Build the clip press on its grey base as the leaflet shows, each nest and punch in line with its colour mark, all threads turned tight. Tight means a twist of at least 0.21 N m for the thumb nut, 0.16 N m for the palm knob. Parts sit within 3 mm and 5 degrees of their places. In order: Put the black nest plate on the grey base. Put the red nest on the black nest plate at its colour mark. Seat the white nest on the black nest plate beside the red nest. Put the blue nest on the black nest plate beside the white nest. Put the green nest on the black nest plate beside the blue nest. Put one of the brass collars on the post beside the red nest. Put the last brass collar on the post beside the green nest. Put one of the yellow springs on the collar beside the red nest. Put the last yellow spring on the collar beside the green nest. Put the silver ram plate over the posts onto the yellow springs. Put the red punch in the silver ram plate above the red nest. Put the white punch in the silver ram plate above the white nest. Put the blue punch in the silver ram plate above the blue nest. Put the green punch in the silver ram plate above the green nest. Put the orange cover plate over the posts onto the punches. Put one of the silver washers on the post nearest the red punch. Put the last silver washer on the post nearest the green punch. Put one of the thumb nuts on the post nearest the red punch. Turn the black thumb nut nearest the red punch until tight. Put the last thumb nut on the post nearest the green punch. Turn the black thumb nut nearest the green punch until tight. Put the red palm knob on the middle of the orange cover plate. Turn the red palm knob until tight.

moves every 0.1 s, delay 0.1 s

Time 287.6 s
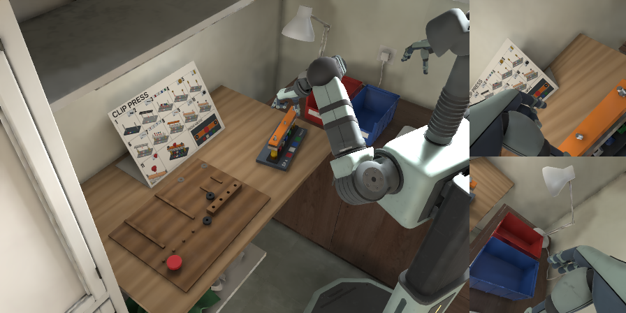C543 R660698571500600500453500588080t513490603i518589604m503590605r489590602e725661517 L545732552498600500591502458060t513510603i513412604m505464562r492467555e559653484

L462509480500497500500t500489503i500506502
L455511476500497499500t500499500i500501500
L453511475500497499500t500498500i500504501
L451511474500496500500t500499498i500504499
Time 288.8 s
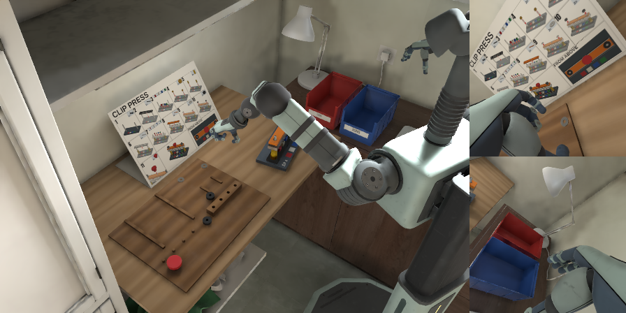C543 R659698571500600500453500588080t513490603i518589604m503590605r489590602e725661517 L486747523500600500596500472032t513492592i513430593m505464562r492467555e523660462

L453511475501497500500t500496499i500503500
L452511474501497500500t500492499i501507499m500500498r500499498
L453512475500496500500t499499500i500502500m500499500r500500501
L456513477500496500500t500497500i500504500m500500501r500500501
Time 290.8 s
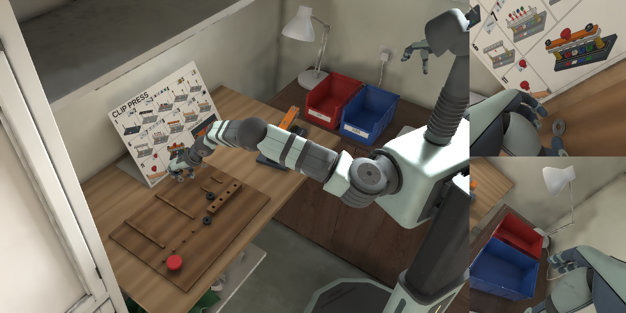C543 R659698571500600500453500588080t513490603i518589604m503590605r489590602e725661517 L453771507501600501598499480021t513484591i514437592m505463562r492466556e513680458

hold
L501499499
hold
L500500499
L498503498
L497507498499500500500
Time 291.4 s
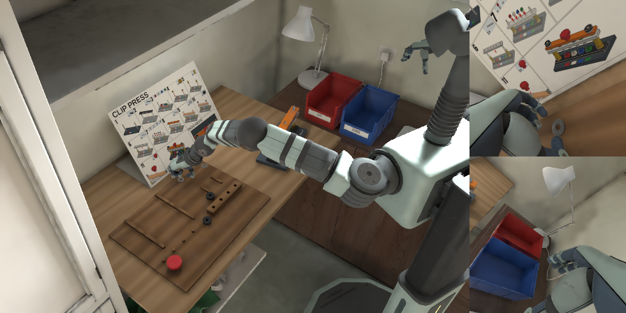C543 R659698571500600500453500588080t513490603i518589604m503590605r489590602e725661517 L453771507501600501598499480021t513484591i514437592m505463562r492466556e513680458

L497509498
L498508499
L500507499500500501500
L501504499
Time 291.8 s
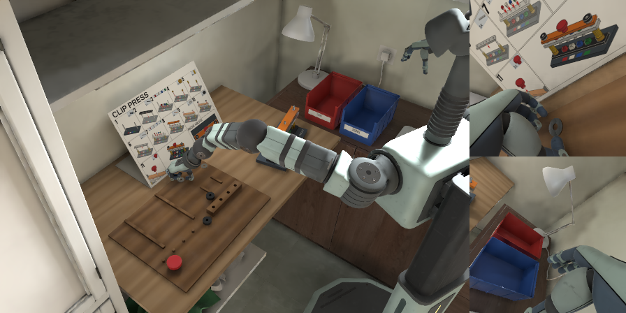C543 R659698571500600500453500588080t513490603i518589604m503590605r489590602e725661517 L452774506501600500598499480021t513484591i514437592m505463562r492466556e513684459

hold
hold
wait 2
L500500499
L500501499
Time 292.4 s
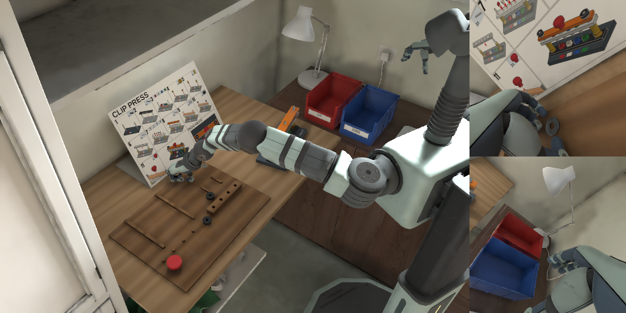C543 R659698571500600500453500588080t513490603i518589604m503590605r489590602e725661517 L452776506500600500598500480021t513484591i514437592m505463562r492466556e513684460

L501501499
L501501499t500496500i500504500
Lt501495500i501505500
L501501499
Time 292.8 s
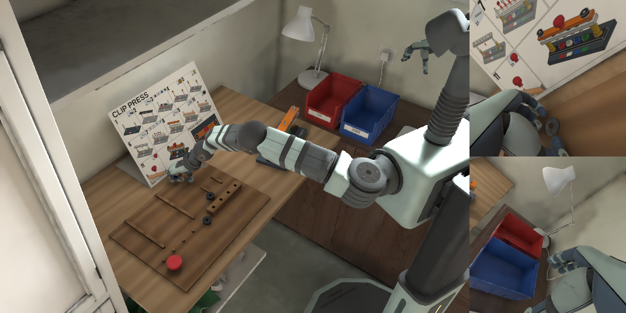C543 R659698571500600500453500588080t513490603i518589604m503590605r489590602e725661517 L452776506500600500598500480017t514481591i514440591m505463562r492466556e513685460

Li501505500
L501501499i500505501
Lt500499500
Lt500498500i500505501
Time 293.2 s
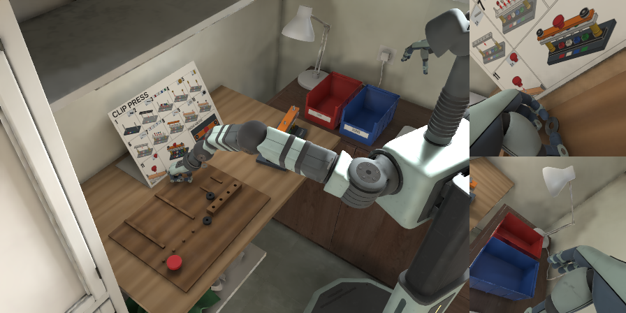C543 R660698571500600500453500588080t513490603i518589604m503590605r489590602e725661517 L452776507500600500598500480012t514479591i515445591m505463562r492466556e513685460

Lt500497500i500505500
Lt501496500i501505500
Lt500498499i500502499r500500499
Lt501496498i501504498m500500498r500500497
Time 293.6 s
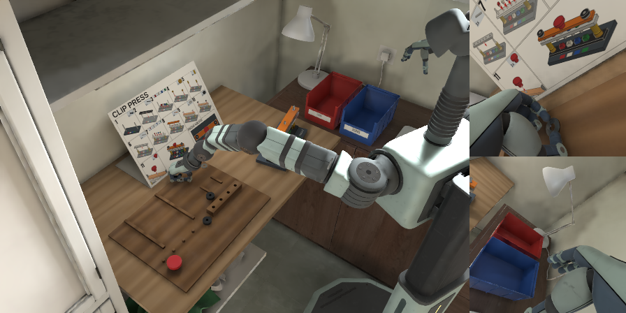C543 R660698571500600500453500588080t513490603i518589604m503590605r489590602e725661517 L452776507500600500598500480010t514478591i515447592m505463562r492466556e513685460

Lm500500497
L501501499
Lt500497498m500500497r500500498
hold
hold
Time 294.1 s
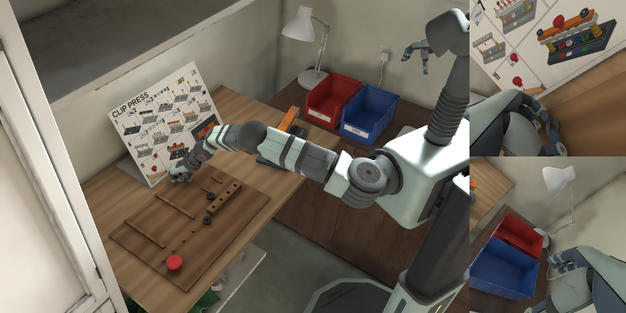C543 R659698571500600500453500588080t513490603i518589604m503590605r489590602e725661517 L452776506500600500598500480010t514477591i515446592m505463558r492466552e513685460

L501499499m500500497r500500498
L501497499
L500492499t500498499i500503499r500500498
L500485499t500500499r500499499
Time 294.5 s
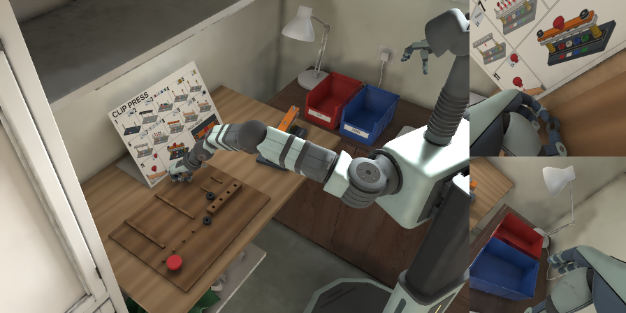C543 R659698571500600500453500588080t513490603i518589604m503590605r489590602e725661517 L452775507500600500598500480009t514477590i515446592m505463555r492466550e513684459

L502477499m500500501
L506471500r500499501
L514468503500501500500m500500502
L523468505500502500500
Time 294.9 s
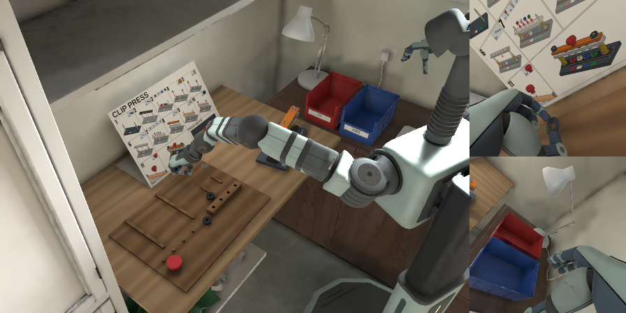C543 R659698571500600500453500588080t513490603i518589604m503590605r489590602e725661517 L453766507500600500598500480010t514477590i515447592m505463556r492465550e513678458

L535472509500503500500
L544477512500504500500
L550481514500505500500
L553483514500505499500
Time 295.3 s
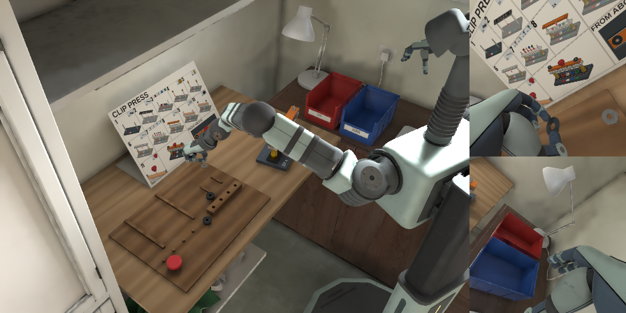C543 R659698571500600500453500588080t513490603i518589604m503590605r489590602e725661517 L471754512500600501597500474010t514477590i515447592m505463557r492465550e517664455

L554485514500505499500
L554485514500504500500
L554484515499504500500e516485513
L554484515499505499500e517487514
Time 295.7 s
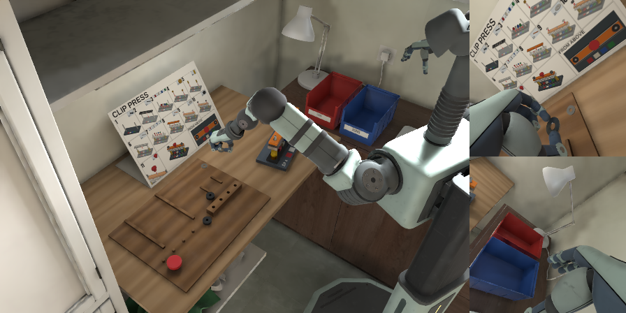C543 R659698571500600500453500588080t513490603i518589604m503590605r489590602e725661517 L491749517500600501595500469010t514477590i515447592m505463557r492465550e522657457

L554484515500505499500
L553485514500505499500
L554485514500505500500
L553486514500504500500
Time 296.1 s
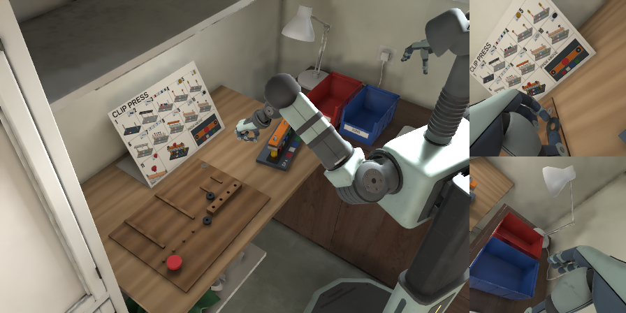C543 R660698571500600500453500588080t513490603i518589604m503590605r489590602e725661517 L516741525501600500592499461010t514477590i515447592m505463557r492465550e533650465

L548490512500504499500
L540496510500504499500
L528502507
L518506504500502500500
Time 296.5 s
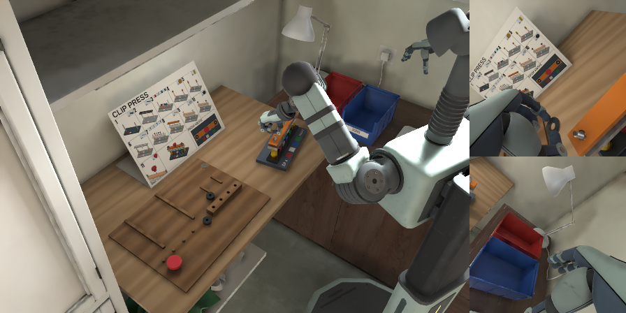C543 R660698571500600500453500588080t513490603i518589604m503590605r489590602e725661517 L533739529501600500590499457010t514477590i515447592m505463557r492465550e541647470

L509507502
L504507500
hold
hold
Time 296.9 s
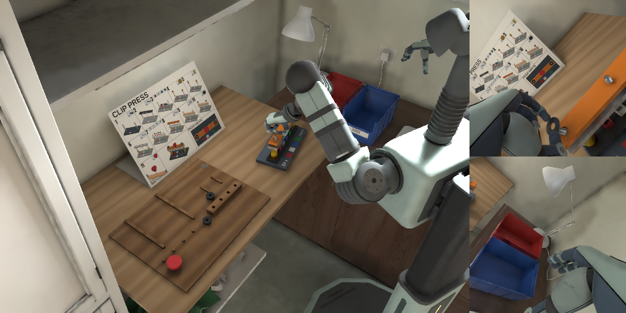C543 R660698571500600500453500588080t513490603i518589604m503590605r489590602e725661517 L536742530501600500590499456010t514477590i515447592m505463557r492465550e544648474

L499500498
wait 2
L498501498
L497502497
L498503496
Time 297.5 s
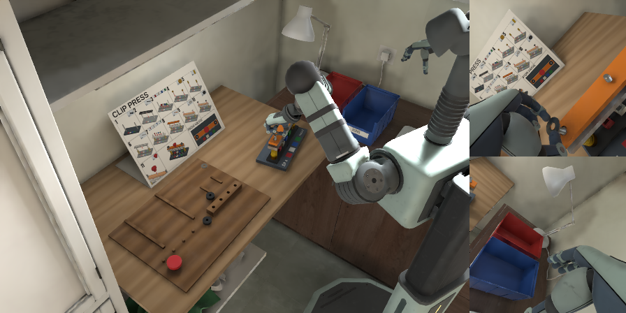C543 R660698571500600500453500588080t513490603i518589604m503590605r489590602e725661517 L536743530501600500590499456010t514477590i515447592m505463557r492465550e543649474

L499503497
L500503498
L500503499
L500503499
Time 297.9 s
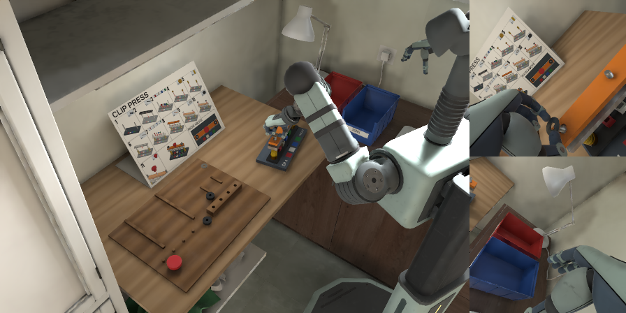C543 R660698571500600500453500588080t513490603i518589604m503590605r489590602e725661517 L536744530501600500590499456010t514477590i515447592m505463557r492465550e543650474

L499502499
L499502498
L500502498
L500502498
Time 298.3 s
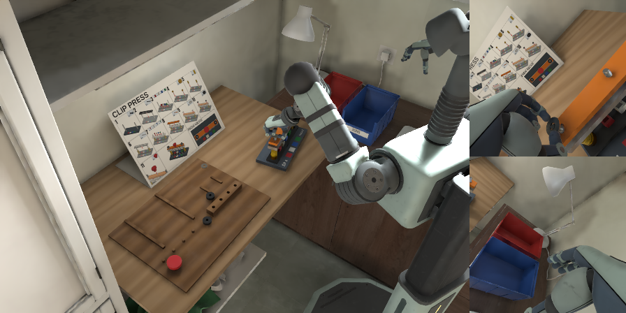C543 R660698571500600500453500588080t513490603i518589604m503590605r489590602e725661517 L535745530501600500590499456010t514478590i515447592m505463557r492465550e543650474

hold
hold
hold
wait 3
L499499498
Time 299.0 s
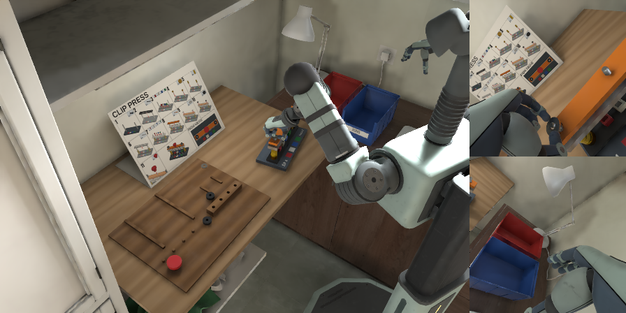C543 R660698571500600500453500588080t513490603i518589604m503590605r489590602e725661517 L535746530501600500590499456010t514478590i515447592m505463557r492465550e543650475

hold
Lt501498500i501503498
hold
hold
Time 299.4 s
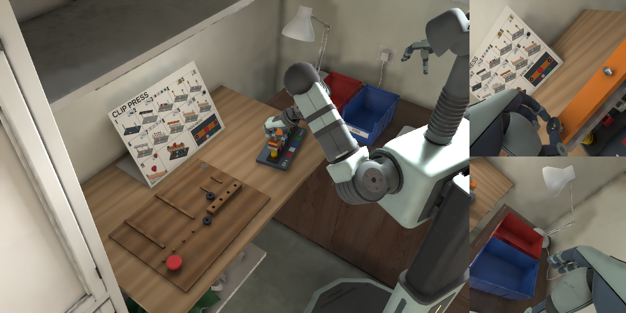C543 R660698571500600500453500588080t513490603i518589604m503590605r489590602e725661517 L535746529501600500590499456010t515478591i515447591m505463557r492465550e543650475

L500502499
L500504499
L500505499
L500504499
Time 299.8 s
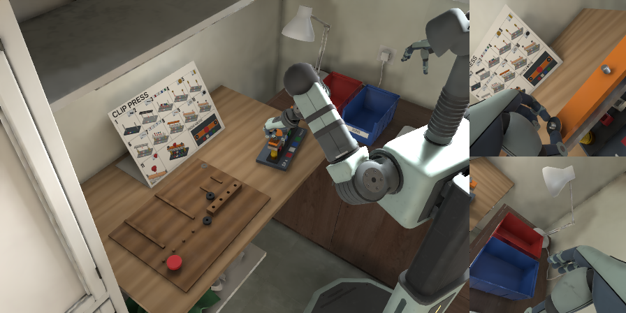C543 R660698571500600500453500588080t513490603i518589604m503590605r489590602e725661517 L535747529501600500590499456009t515477591i515447591m505463557r492465550e543651475

L500504499
L499503499t500498499i500502499
L499502498t500499500i500501500
Lt500501500i500499500
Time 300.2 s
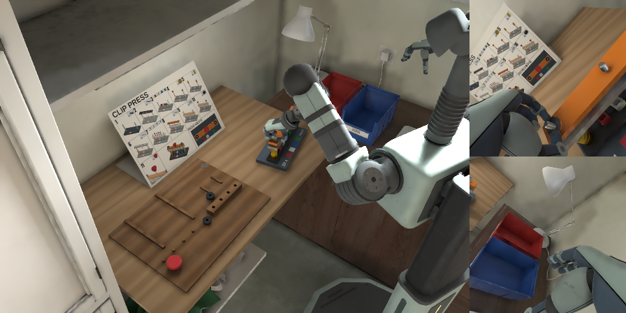C543 R660698571500600500453500588080t513490603i518589604m503590605r489590602e725661517 L535748530501600500590499456009t515477591i515447591m505463557r492465550e543652476

hold
L500499499t500502500
Lt499504499i499495500m500500502r500501502
Lt499507500i499491500m500500504r500501503
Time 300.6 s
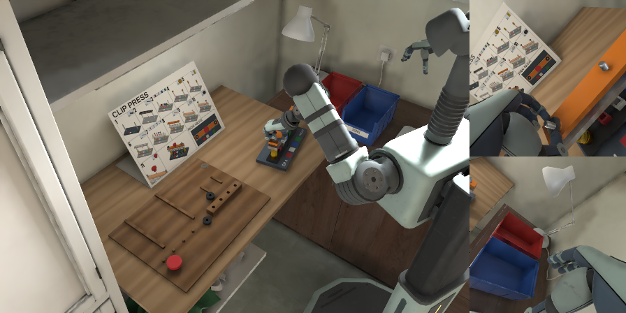C543 R660698571500600500453500588080t513490603i518589604m503590605r489590602e725661517 L535749530501600500590499456011t515479591i515446591m505463557r492465550e543652476

Lt499505500i499492500m500500504r500501504
Lm500500503
hold
Lm500500501r500500501
hold
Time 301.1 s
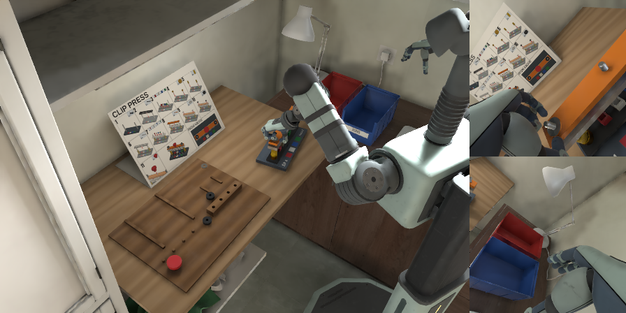C543 R660698571500600500453500588080t513490603i518589604m503590605r489590602e725661517 L535749530501600500590499456021t514484590i514437591m505464562r492466555e543652476

Lt500499499
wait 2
L500493498
L499484498
L498472498e498488487
L494466498
L484474497
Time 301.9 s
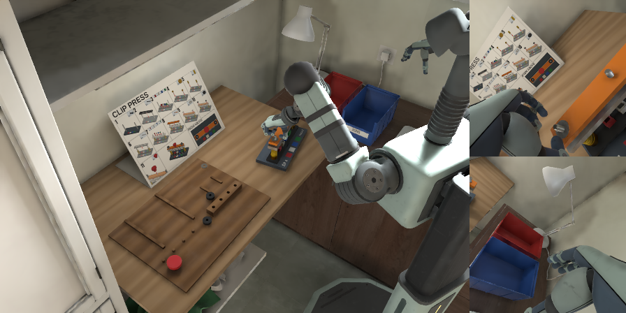C543 R660698571500600500453500588080t513490603i518589604m503590605r489590602e725661517 L535742530501600500590499456020t514484590i514437591m505464562r492466555e543649473

L473486496
L461502495
L453514494500501500500
L450520493
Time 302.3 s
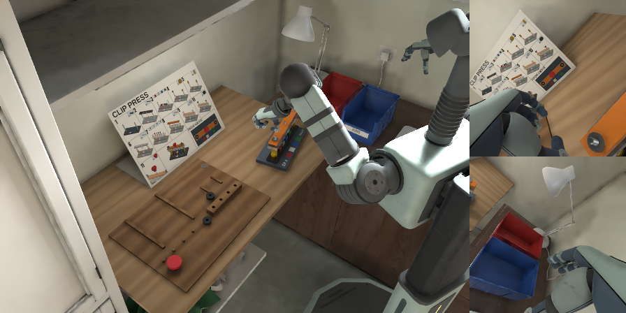C543 R660698571500600500453500588080t513490603i518589604m503590605r489590602e725661517 L525736529501600500590499456020t514484590i514437591m505464562r492466555e537647466

L449520492500501500500
L450519492
L451519493501501500500
L451519493501501501500
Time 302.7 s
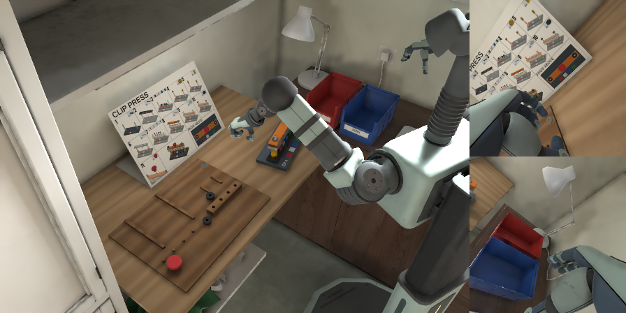C543 R659698571500600500453500588080t513490603i518589604m503590605r489590602e725661517 L504745526502600499589498454020t514484590i514437591m505464562r492466555e527654462

L450520493
L452521494500501500500
L456522494
L466524495501501500500
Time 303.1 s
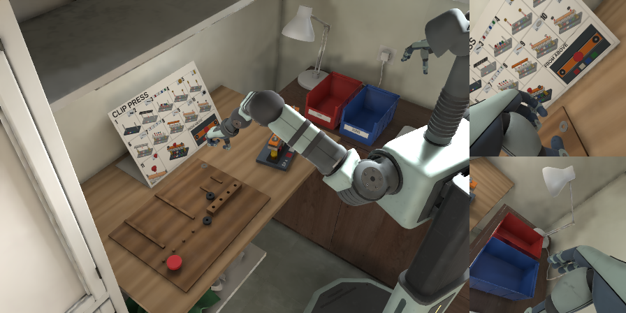C543 R659698571500600500453500588080t513490603i518589604m503590605r489590602e725661517 L483753524501600500588499453020t514484590i514437591m505464562r492466555e520662459

L478525497
L490527498
L497527498e496522506
L501521499e497518505
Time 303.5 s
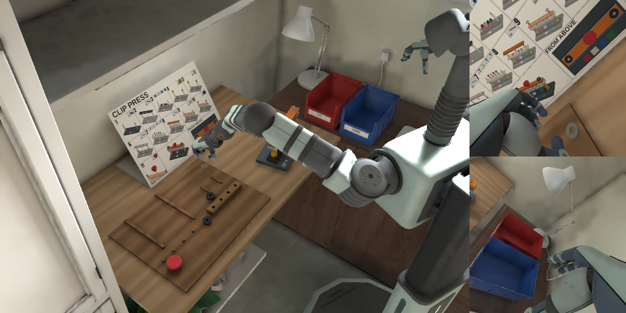C543 R659698571500600500453500588080t513490603i518589604m503590605r489590602e725661517 L473764523501600500588499452020t514484590i514437591m505464562r492466555e517672461

L501513499
L501505499
hold
hold
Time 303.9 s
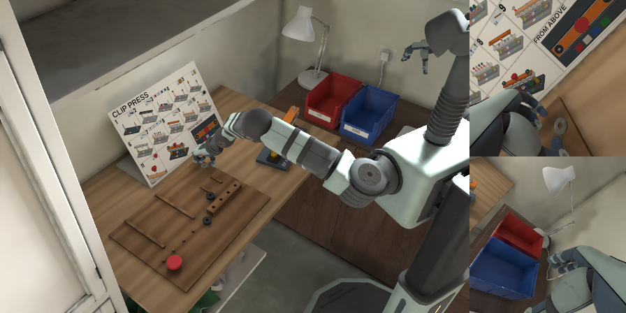C543 R659698571500600500453500588080t513490603i518589604m503590605r489590602e725661517 L473771523501600500588499452020t514484590i514437591m505464562r492466555e516676462

hold
hold
hold
L501499500
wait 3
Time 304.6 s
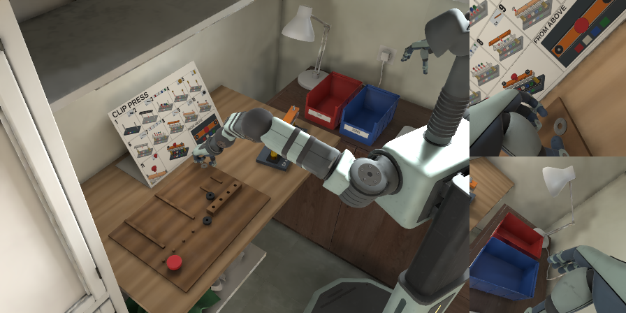C543 R659698571500600500453500588080t513490603i518589604m503590605r489590602e725661517 L473771523501600501588499452020t514484590i514437591m505464562r492466555e516676462

L499503500
L498506501
L498508501
L498509500499501501500
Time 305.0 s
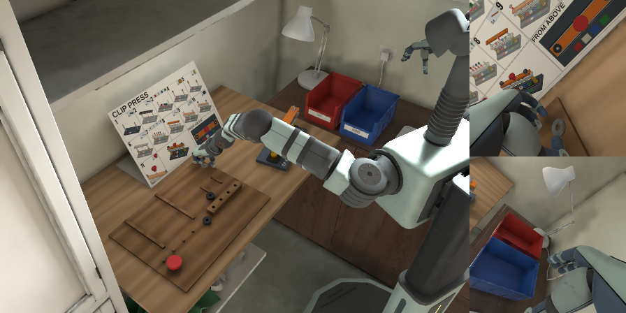C543 R659698571500600500453500588080t513490603i518589604m503590605r489590602e725661517 L472773524501600500588499452020t514484590i514437591m505464562r492466555e516678463

L498508500
L500506499500500500500
L501503499
hold
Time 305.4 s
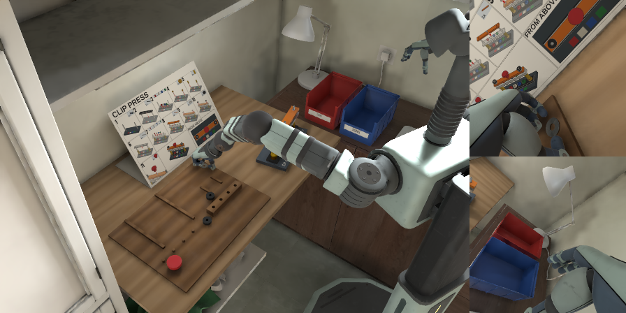C543 R659698571500600500453500588080t513490603i518589604m503590605r489590602e725661517 L472776524501600500588499452020t514484590i514437591m505464562r492466555e517681464

hold
L500500499
hold
L500501499
hold
L501501499t500498501i500501501
Lt500495500i500504501
hold
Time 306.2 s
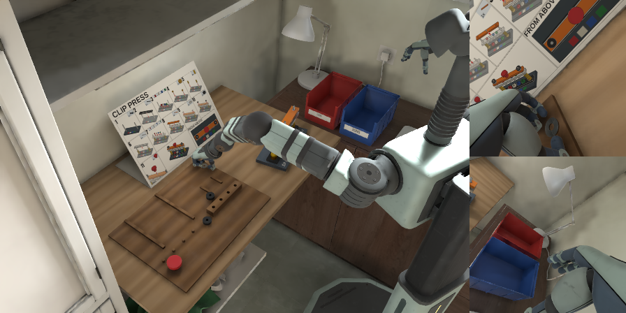C543 R660698571500600500453500588080t513490603i518589604m503590605r489590602e725661517 L472776524500600500588500452020t514483590i514438591m505464562r492466555e517681465

L501502498i500505500
Lt500498500i500505500
hold
L501501498t500498500i500504501
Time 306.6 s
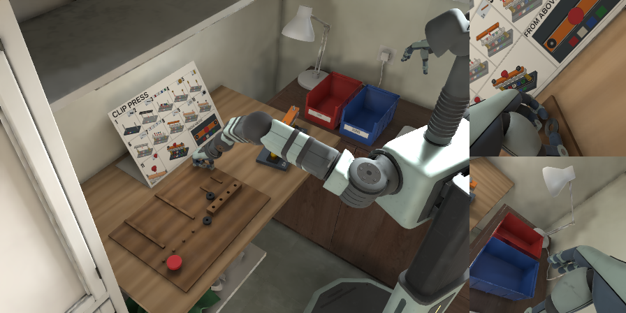C543 R659698571500600500453500588080t513490603i518589604m503590605r489590602e725661517 L472776524500600500588500452013t514479590i514443591m505464562r492466555e517681465

Lt501498500i501504501
Lt501497500i501504500
Lt500500499i500501499
Lt500497498i500503498m500500498r500500498
Lm500500497
Lt500496499i500504499r500500497
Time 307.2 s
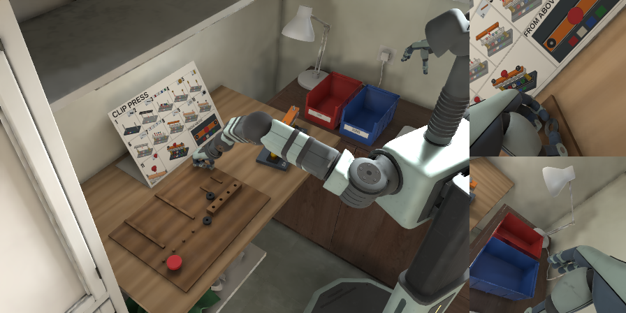C543 R660698571500600500453500588080t513490603i518589604m503590605r489590602e725661517 L472776524501600500588500452010t514478590i515446591m505463561r492466554e517681465

Lm500500497
Li501505499r500500498
Lm500500497r500500498
hold
Lm500500497r500500498
L500500499
L500498499
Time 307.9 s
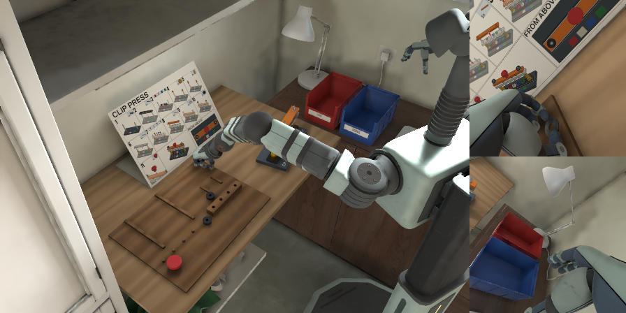C543 R660698571500600500453500588080t513490603i518589604m503590605r489590602e725661517 L472776524500600500588500452010t514477590i515445591m505463556r492466550e517681465

L500493499m500499499r500499499
L500486499
L502476499
L505470500
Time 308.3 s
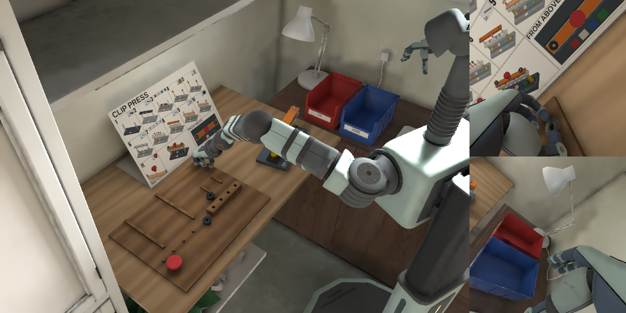C543 R659698571500600500453500588080t513490603i518589604m503590605r489590602e725661517 L472772524501600500588499452010t514477591i515446592m505463554r492465549e517677463

L513466504500498500500
L521466508500497500500
L532468513500496500500
L540473516500495500500
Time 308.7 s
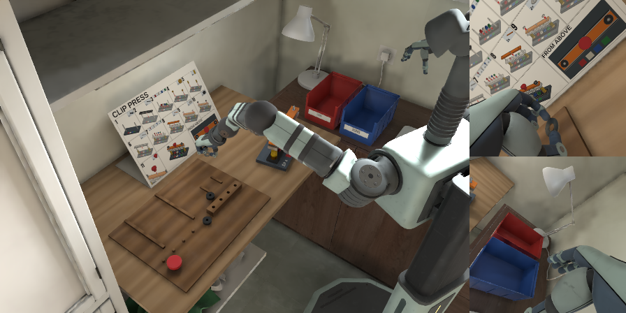C543 R659698571500600500453500588080t513490603i518589604m503590605r489590602e725661517 L478759527501600500589500454010t514477591i515446592m505462554r492465549e520667463

L546476519500495500500
L548477520499494500500
L549478520499494500500
L549478520500494500500
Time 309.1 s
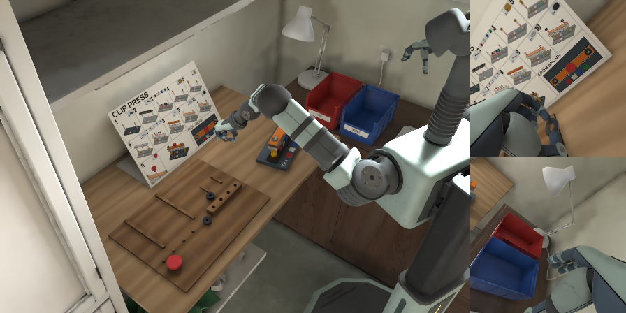C543 R659698571500600500453500588080t513490603i518589604m503590605r489590602e725661517 L495750534501600500592500461010t514477591i515446592m505462554r492465549e528662469

L549479520500494499500
L548479519500494499500
L542484517500495500500
L537491514500495500500
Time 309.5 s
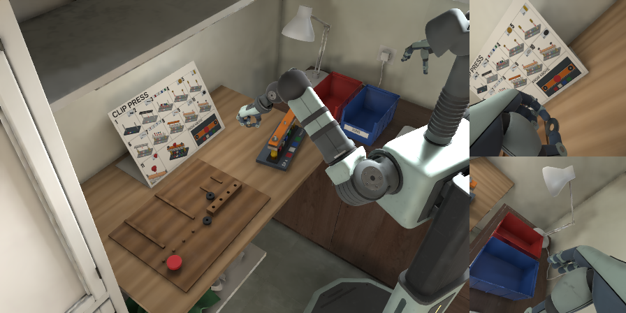C543 R660698571500600500453500588080t513490603i518589604m503590605r489590602e725661517 L515741543501600500595499469010t514477591i515446592m505462554r492465549e541657478

L526499510
L517503506500498500500e511509512
L508506502
L503507500
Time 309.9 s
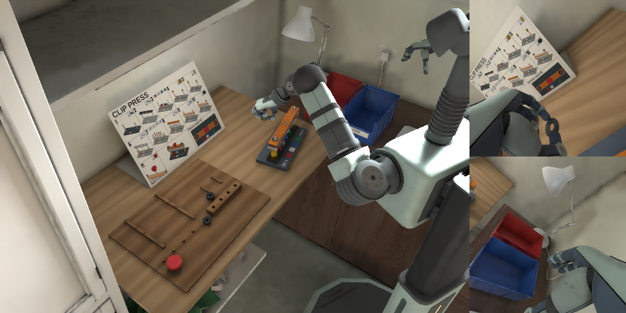C543 R660698571500600500453500588080t513490603i518589604m503590605r489590602e725661517 L528740548501600500597499474010t514477591i515446592m505462554r492465549e550659485

hold
L499501498
hold
hold
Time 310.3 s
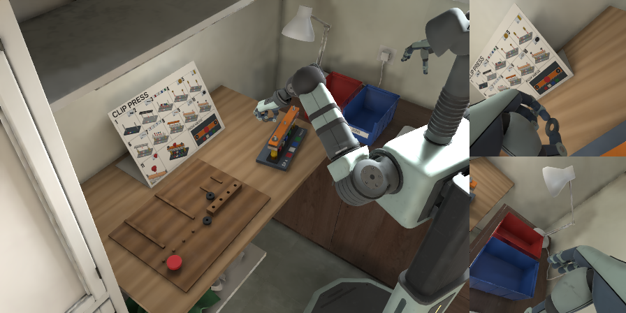C543 R660698571500600500453500588080t513490603i518589604m503590605r489590602e725661517 L528741548501600500597499474010t514477591i515446592m505462554r492465549e550660485

hold
hold
hold
L499500498
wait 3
B501499495
B503495481
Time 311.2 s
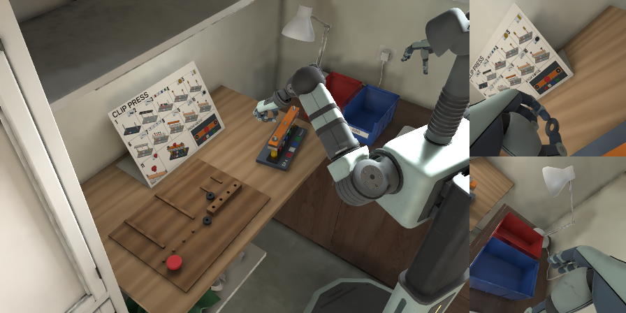C543 R660698571500600500453500588080t513490603i518589604m503590605r489590602e726661517 L528742549501600500597499474010t514477591i515446592m505462554r492465549e550660486

B506489462
B508484448
L504499501 B509483444
B508485450
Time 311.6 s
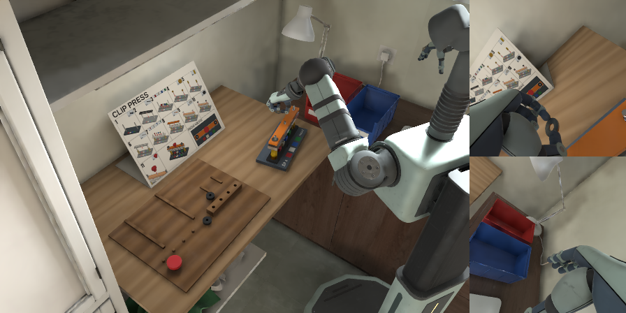C543 R678698572500600500463500593080t513490603i518589604m503590605r489590602e735661511 L544742564501600500593499463010t514477591i515446592m505462554r492465549e557660497

B505489463
B502495483
hold
hold
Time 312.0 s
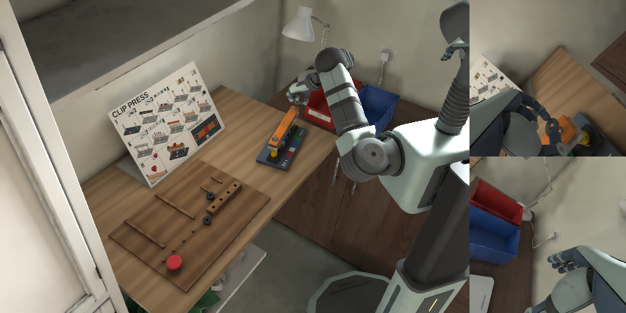C543 R693698571499600500471500596080t513490603i518589604m503590605r489590602e745661504 L559741575500600500589500455010t514477591i515446592m505462554r492465549e567659509

hold
hold
hold
hold
